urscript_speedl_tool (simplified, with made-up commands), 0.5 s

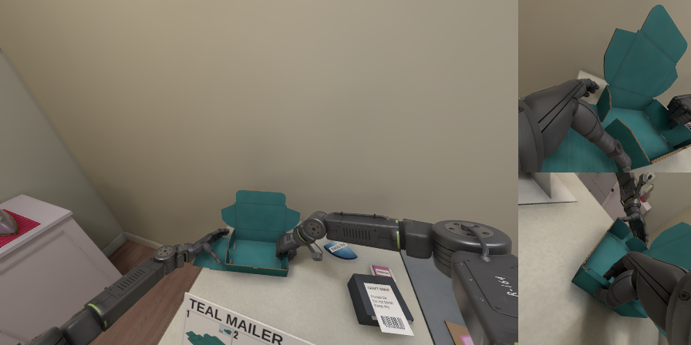R 96 605 348, 8 100 -1, -99 8 14, 3, tips 14 29 103, 14 51 104, 6 38 52, -8 36 47, -18 35 43. L -129 601 394, 94 34 -8, -9 0 -100, 81, tips 13 25 95, 18 -106 94, 4 -108 96, -11 -107 92, -25 -100 76. Base. Camera 1450, 0 55 83, 100 0 0

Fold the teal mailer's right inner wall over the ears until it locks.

right: speedl(in_tool([0.000, 0.000, 0.000, 0.00, 0.00, 0.00]), a=5)
right: rq_move(255)
right: set_thumb([0.000, 0.000, 0.000])
right: set_index([0.000, 0.000, 0.000])
right: set_middle([0.000, 0.000, 0.000])
right: set_ring([0.000, 0.000, 0.000])
right: set_little([0.000, 0.000, 0.000])
left: speedl(in_tool([0.009, -0.001, 0.034, 0.01, 0.00, 0.00]), a=5)
left: rq_move(0)
left: set_thumb([0.001, 0.004, -0.008])
left: set_index([0.000, 0.000, 0.000])
left: set_middle([0.000, -0.003, -0.002])
left: set_ring([-0.001, -0.002, -0.003])
left: set_little([0.000, 0.000, 0.001])
set_base([0.000, 0.000, 0.000])
